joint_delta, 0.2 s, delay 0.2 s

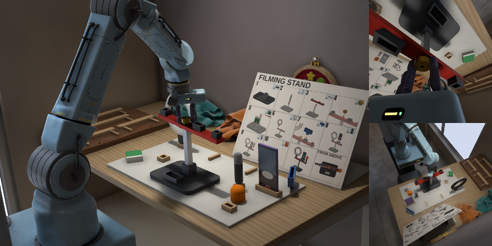R joints -4 27 15 104 -24 57 -44, 529 131 206, 0 0 -100, -79 61 0, 28. Torso joints 525. Base. Camera -407 -1090 738, 58 74 -33, 77 -63 -7

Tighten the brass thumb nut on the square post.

R401508367473574507957472 B500500500
